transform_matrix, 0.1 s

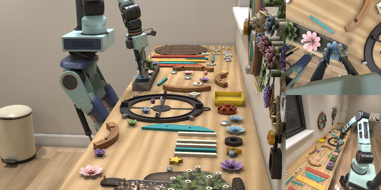R 344 -332 877, 15 12 -98, 63 -78 0, 25. Base. Camera 678 -2303 1368, -16 94 -29, 99 16 -3
matrix: 0.765 0.627 0.151 0.344 0.615 -0.779 0.120 -0.332 0.193 0.001 -0.981 0.877; gripper: 0.025
base: 0.000 0.000 0.000

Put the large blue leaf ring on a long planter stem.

matrix: 0.765 0.626 0.150 0.344 0.615 -0.779 0.121 -0.332 0.192 0.000 -0.981 0.877
